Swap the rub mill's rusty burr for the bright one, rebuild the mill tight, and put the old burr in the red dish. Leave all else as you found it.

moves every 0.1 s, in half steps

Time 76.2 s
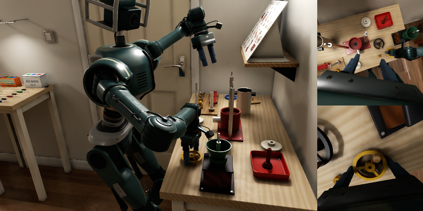C524 R525662472500600500452500413090e493592406 L553574523524594476431500428060e540541609

R500500500500500500460
R500500500500500500490
R500500500500500500490
R500500500500500500490
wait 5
R500472500
R500438500
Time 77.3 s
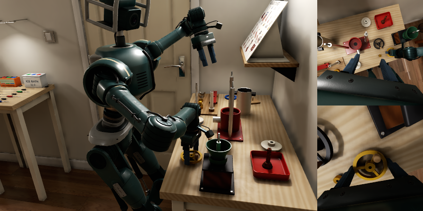C524 R525660472500600500451500413090e493591405 L553574522524594476431500428060e540541609

R500412500
R500398497
R506392488500502500500
R513394477
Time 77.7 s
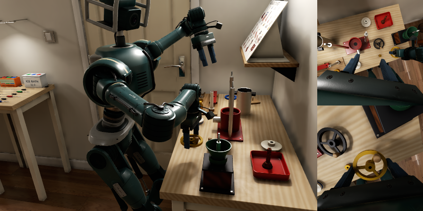C524 R526638471500600500451500413090e493581403 L553574523524594476431500428060e540541609

R520404461498504501500
R529414447498508501500
R539426433500510500500
R545438424500510500500
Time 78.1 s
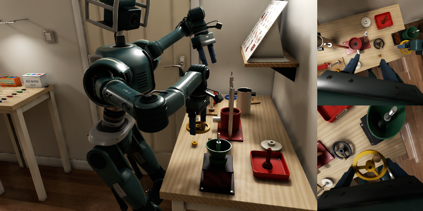C524 R532619460500600500447500416090e488573399 L553574523524594476431500428060e540541609

R547446417500510500500
R547448414499510498500e474472487
R547452414499510498500
R545458419499510498500
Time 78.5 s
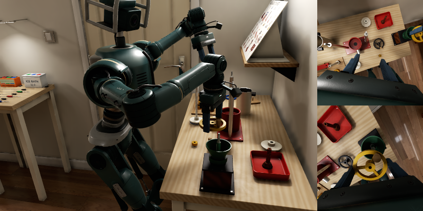C524 R542608442500600500440500420090e483568396 L553574523524594476431500428060e540542609

R534490440500508500500
R521520465500506500500
R509522485
R502508496
